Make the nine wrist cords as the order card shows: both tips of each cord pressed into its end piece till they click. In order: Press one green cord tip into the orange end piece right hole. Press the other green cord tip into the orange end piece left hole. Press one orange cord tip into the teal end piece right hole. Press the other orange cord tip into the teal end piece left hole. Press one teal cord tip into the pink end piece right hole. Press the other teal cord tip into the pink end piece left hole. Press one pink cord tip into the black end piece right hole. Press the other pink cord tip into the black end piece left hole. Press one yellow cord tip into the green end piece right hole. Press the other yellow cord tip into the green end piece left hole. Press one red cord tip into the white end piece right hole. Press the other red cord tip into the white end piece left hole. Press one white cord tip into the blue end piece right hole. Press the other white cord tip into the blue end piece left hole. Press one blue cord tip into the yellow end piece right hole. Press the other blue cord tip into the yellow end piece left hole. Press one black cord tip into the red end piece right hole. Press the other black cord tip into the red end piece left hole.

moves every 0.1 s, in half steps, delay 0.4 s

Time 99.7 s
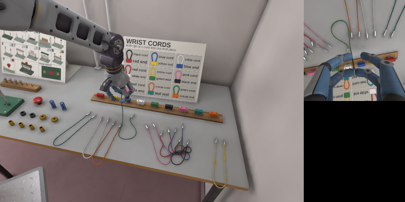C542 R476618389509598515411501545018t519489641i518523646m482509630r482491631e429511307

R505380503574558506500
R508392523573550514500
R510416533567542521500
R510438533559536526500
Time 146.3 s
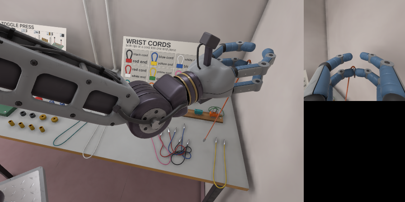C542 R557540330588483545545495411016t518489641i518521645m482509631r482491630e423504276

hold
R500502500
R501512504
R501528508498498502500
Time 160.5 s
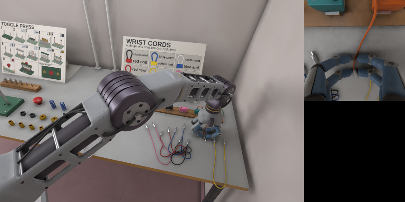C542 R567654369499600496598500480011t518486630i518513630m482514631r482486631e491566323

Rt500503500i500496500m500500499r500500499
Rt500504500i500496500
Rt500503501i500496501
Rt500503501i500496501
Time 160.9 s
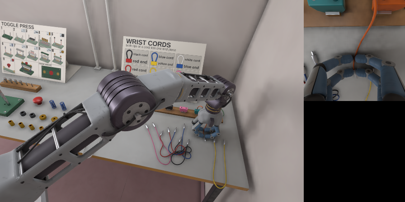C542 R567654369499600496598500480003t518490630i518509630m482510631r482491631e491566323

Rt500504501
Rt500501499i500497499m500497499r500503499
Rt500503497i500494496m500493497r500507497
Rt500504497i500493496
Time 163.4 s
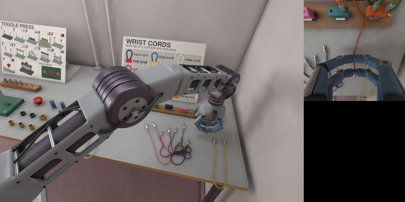C542 R567643369499600495598500480000t518493631i518505631m482510631r482491631e489562322

R500470500i500478483m500477483r500523483
R500474500t500516488i500477482m500476482r500524482
R500476500
R500480500t500516487i500476481m500475481r500525481
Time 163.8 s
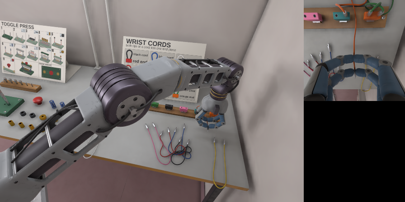C542 R566636369499600495598500480000t518493631i518505631m482510631r482491631e488560322

R500484500t500517486i500475479m500474480r500526480
R500488500i500474479
Rt500518486m500473479r500527479
Rt500518485i500473478m500472478r500527478
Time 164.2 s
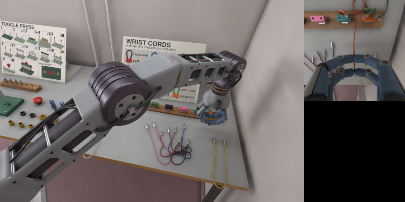C542 R567631369499600495598500480000t518494631i518505631m482510631r482491631e488559321

Rt500519484i500473476m500472477r500528477
Ri500472476m500471476r500529476
Rt500520483i500472474
Ri500471474m500470475r500530475
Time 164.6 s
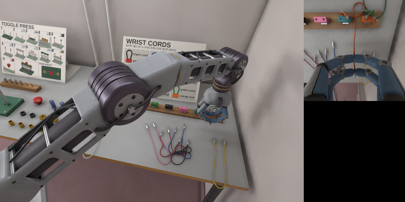C542 R566628369499600495598500480000t518493631i518505631m482510631r482491631e488559321

Rt500519493i500483494m500470474r500530474
Rt500503508i500508507
Rt500496508i500509507
Rt500493506i500510506
Ri500509505
Ri500507504
Ri500506504
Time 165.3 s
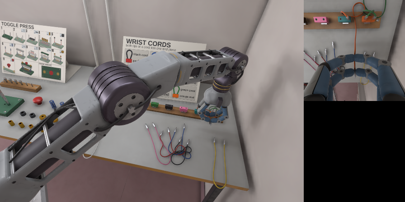C542 R566628369499600495598500480000t518496636i518507635m482510631r482491631e488559321

Ri500505504
hold
hold
hold
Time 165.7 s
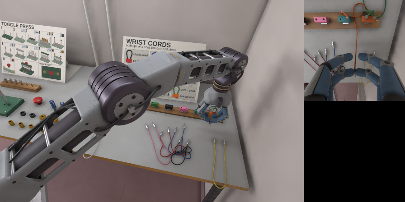C542 R566628369499600495598500480012t518489641i518518642m482510631r482491631e488559321

hold
R500488500503502493500
R500470500508506486500
R496440503516510473500
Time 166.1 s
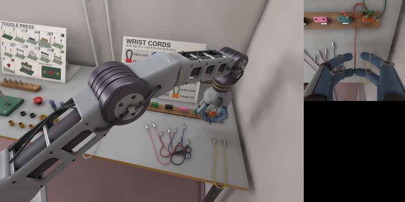C542 R566628369499600495598500480018t518489642i518523646m482510631r482491631e488559321

R497424509524514461500
R495410519531516454500
R497414529535514453500
R499418539537510455500
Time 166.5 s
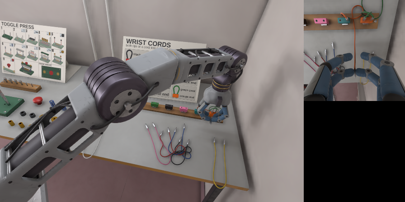C542 R567625369503600497598496479018t518489642i518523646m482510631r482491631e486554320

R500420545541510456500
R501426551544508458500
R501428555546506460500
R506436560550506463500
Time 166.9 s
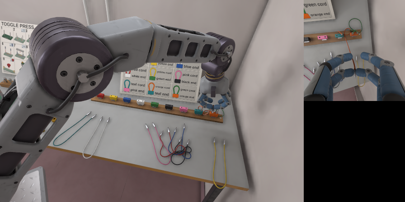C542 R567609373532594514591474466018t518489642i518523646m482510631r482491631e470533312

R507440566553504467500
R511452573549498465500
R514470579543492464500
R514506581544492470500
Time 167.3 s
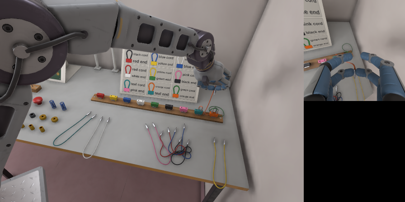C542 R568593383558573537579462452018t518489642i518523646m482510631r482492631e458522307

R509538576548492482500
R505570554547492490500
R499586529545492492500
R493600509544492495500
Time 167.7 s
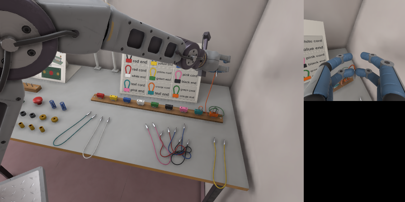C542 R570582398571541556570462439018t518489642i518523646m482510631r482492631e456522308

R491602497542492497500
R490600490538492498500
R487598484531494501500
R481594475519496505500
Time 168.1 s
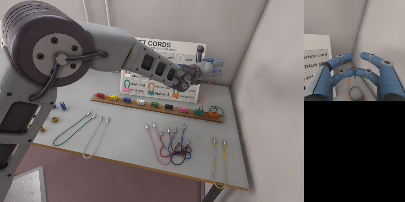C542 R571592410571515569570477433018t518489642i518523646m482510631r482492631e465531317

R480584465509498507500
R481566461501500508500
R484550464495502509500
R488530476495502507500
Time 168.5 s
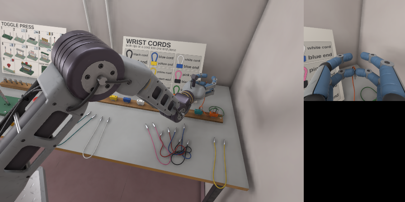C542 R568611408567495574574493433018t518489642i518523646m482510631r482492631e476545323

R491520485497502505500
hold
R498502498498500502500
R500500500
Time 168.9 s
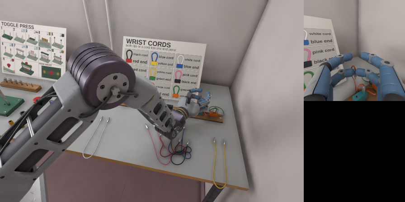C542 R564625401567497574574499433018t518489642i518523646m482510631r482492631e480549323

hold
hold
hold
hold
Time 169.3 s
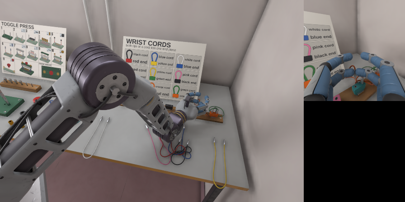C542 R563628399568500573573500432018t518489642i518523646m482510631r482492631e480549323

hold
hold
R500510498
R499522494500500498500
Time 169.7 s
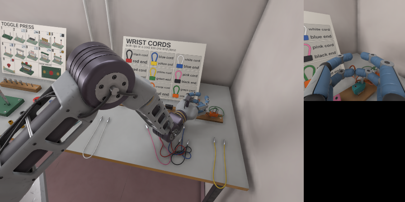C542 R563628399568500574574500432018t518489642i518523646m482510631r482492631e480549323

R499526494
R500520498
R500518500
R500516500
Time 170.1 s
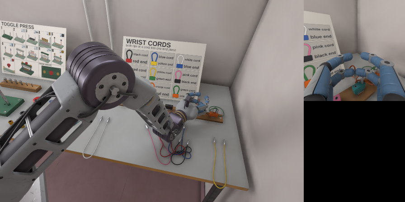C542 R563629399568500574574500432018t518489642i518523646m482510631r482492631e480549323

R500514500
R500514500
R500514500
hold
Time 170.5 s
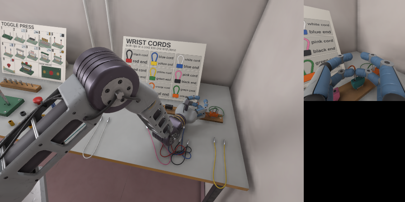C542 R563633399568500574574499432018t518489642i518523646m482510631r482492631e482552324

hold
hold
R500516500
R500522500
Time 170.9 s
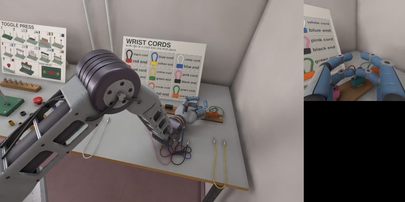C542 R563634399568499574574499432018t518489642i518523646m482510631r482492631e482554324

R500526500
R498528498
hold
hold
